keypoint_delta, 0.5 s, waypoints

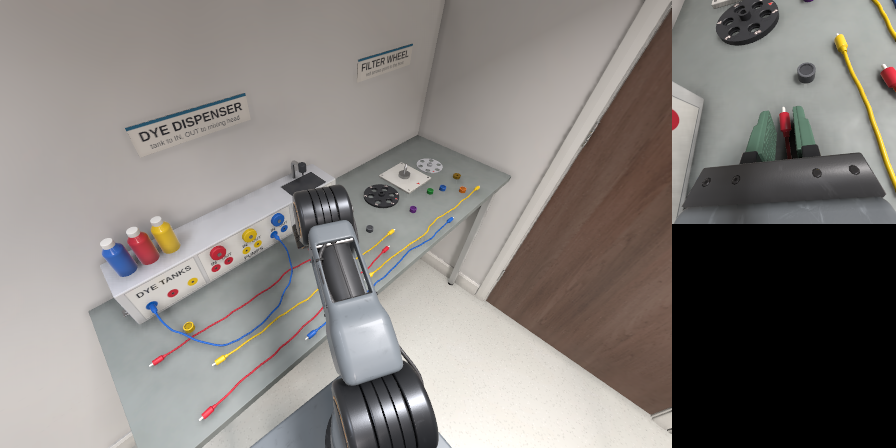R 33 724 713, 63 52 58, 67 1 -74, 24. Base. Camera 747, 0 70 72, 100 0 0

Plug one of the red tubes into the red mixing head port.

R501502500516500482484500518 B500500500
